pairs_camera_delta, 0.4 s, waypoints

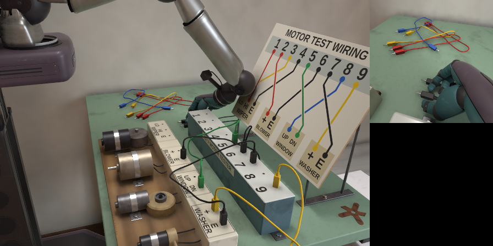R 16 -3 1103, -54 81 22, -27 -41 87, 10, tips 15 29 124, 16 65 125, 7 44 75, -10 40 66, -22 39 60. Base. Camera 489, 0 -90 -43

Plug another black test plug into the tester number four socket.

position x=+0 y=-1 z=+4 rotation rx=+0.1 ry=+0.0 rz=-0.1 grip=+3 thumb thumb_x=+0 thumb_y=-2 thumb_z=+0 index index_x=+0 index_y=+1 index_z=+0 middle middle_x=+0 middle_y=+0 middle_z=+0 ring ring_x=+0 ring_y=+0 ring_z=+0 little little_x=+0 little_y=+0 little_z=+0 | base forward=+0 left=+0 turn_left=+0.0
